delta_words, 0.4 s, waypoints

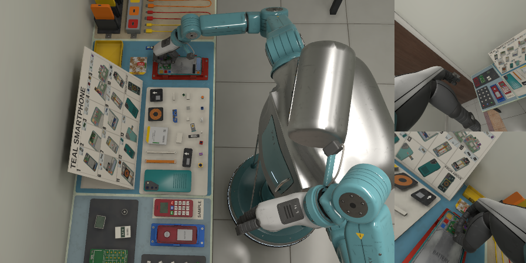R -172 1441 755, 0 99 -12, -100 0 3, 0, tips 18 39 107, 19 51 108, 7 43 69. L 111 813 99, 0 100 0, 97 0 24, 96, tips 15 12 123, 21 -106 124, 4 -106 125. Base. Camera 2296, -3 95 32, 100 4 0

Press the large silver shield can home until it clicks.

R down 3t500502499i501498499m500500500 L right 0
